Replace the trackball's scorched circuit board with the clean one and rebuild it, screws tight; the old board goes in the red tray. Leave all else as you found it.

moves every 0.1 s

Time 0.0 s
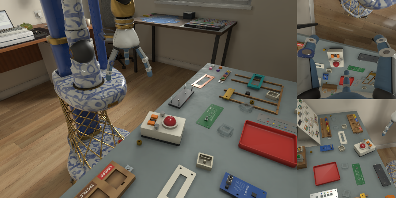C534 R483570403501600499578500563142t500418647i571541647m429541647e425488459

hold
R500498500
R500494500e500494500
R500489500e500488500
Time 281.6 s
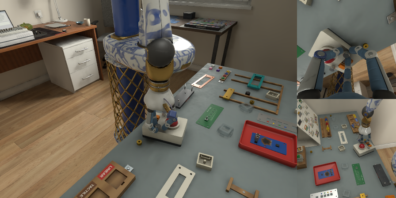C534 R508602363500600500402500520022t500481646i516507646m485514647e501467400

Rm499496500
hold
Rm499496500
hold
Rm499496499
hold
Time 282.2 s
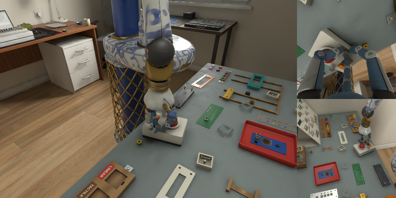C534 R508602363500600500402500520022t500481647i516508646m484512647e501467400

Rm500496499
R501497500
R501486500
R500477501500494500500e494486514
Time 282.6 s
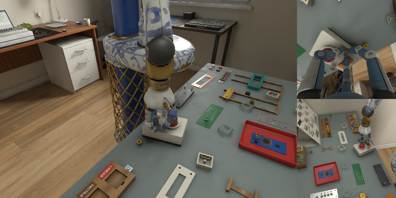C534 R509600363500600500402500520022t500481647i516508646m483509647e501466401

R501479503500478500500i500501500e488487514
R502486506500463500500m500501500
R502493507500454500500i501501500
R502498507501450499500i501501500
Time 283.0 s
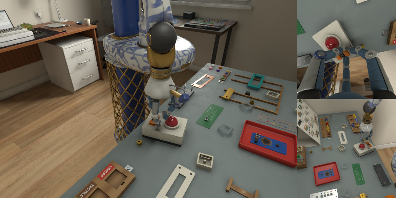C534 R509594365500600499402500483021t500481647i516508646m484509646e496461406

R503500507501449499500
R503500507500449499500e483503502
R503500507500449500500e482503502
R502500507500450500500
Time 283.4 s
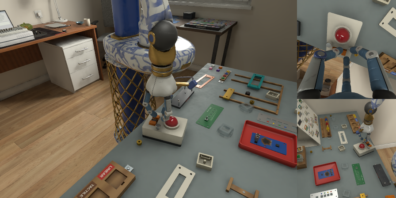C534 R510593368500600500447500415022t500481647i517509646m483509646e489462407

R503500507500450499500
R503500508501449499500
R503501508501449500500
R503500507500449500500e483506501
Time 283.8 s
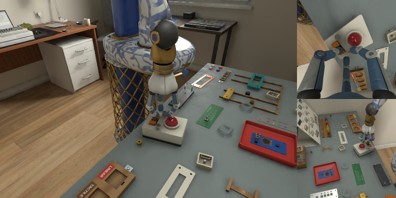C534 R511594371500600500518500402022t500481647i517509646m483509646e484464408

R503500507500449499500
R502500507501450499500
R503500507500450500500
R504500507500449500500e485507502
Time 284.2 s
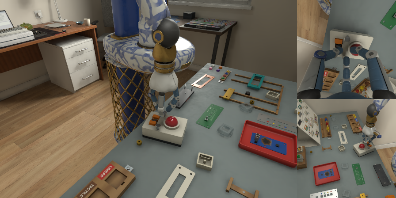C534 R513594374500600500580500440022t500481647i517509646m483509646e477466408

R503500508500449499500
R502500507501449499500
R503500507500449500500
R504500507500449500500e487509500
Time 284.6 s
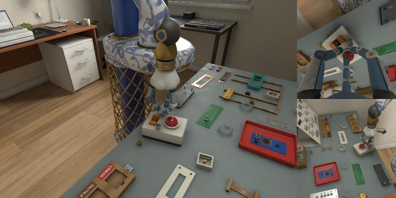C534 R514594377500600500600500501022t500481647i517509646m483509646e471469409

R503500508500449500500e485510500
R502500507500451499500
R503500506500454499500
R502500505500462500500
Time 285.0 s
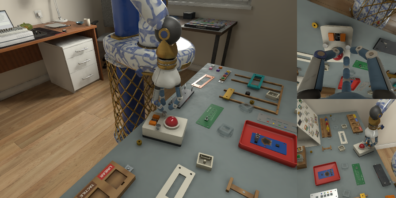C534 R515594380501600500569500573022t500481647i517509646m483509646e466473409

R501500503500479500500
hold
R500500500500499500500
R500500500
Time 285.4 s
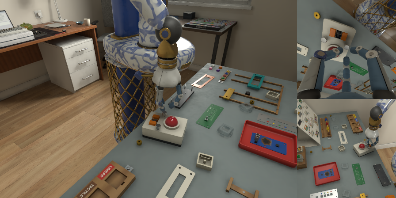C534 R515594381500600500553500585022t500481647i517509646m483509646e465473409

hold
R500503500
R499511501501501500500e498509494
R499517501e499514490
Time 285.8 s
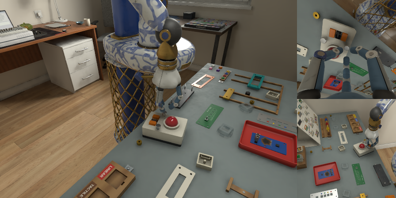C534 R515596381500600500554500584022t500481647i517509646m483509646e465475408

R499518500500501500500e500513489
R500513500e501509492
R500507500
hold
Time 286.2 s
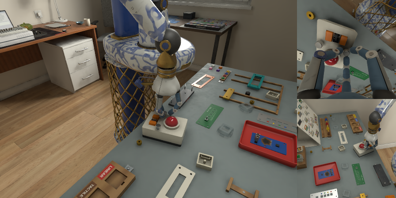C534 R515601381500600500554500584022t500481647i517509646m483509646e465479405

hold
Rt500501500i499500500
Rt500505500i496498500m504498500
hold
Rt500505500i496498500
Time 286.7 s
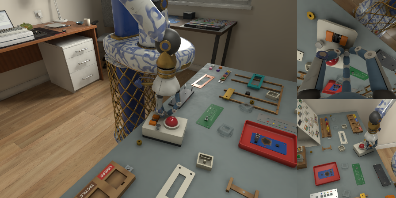C534 R515602381500600500554500584017t500484647i515508647m486508646e465479405

Rt500500499i498499500m504498500
Rt500500499i500500499m504498500
Rt500503499i498499499m501499499
Rt500509497i491495496m506496496
R500500500500501500500t500512495i487493493m510494493
R500500500500518500500m511494494
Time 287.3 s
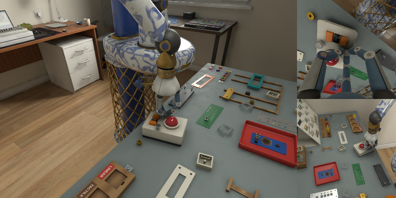C534 R515602381500600500557500582012t500486647i513507646m488507646e465479404

R500500500500542501500
R500499500500557501500i488493494e510492499
R500499500500561501500t500511495i487492493m512493493
R500500501500562500500t500513494i485491492m513492492e510493500
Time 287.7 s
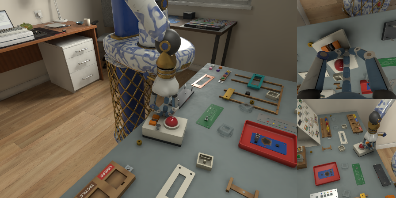C534 R515602381500600500599500516012t500486647i513507646m489507646e469476404

R501500501500562501500t500514493i484491490m514491491
R500500501500562501500e512492499
R501500500500562501500i484492491
R500499500500562500500e512492500
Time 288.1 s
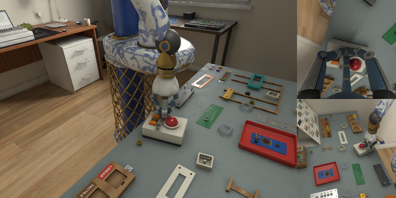C534 R515602381500600500574500432012t500486647i512507646m488507646e475472404

R501499500500562500500
R501500500500562501500e517491499
R501500500500562501500
R500499500499561501500e519491500
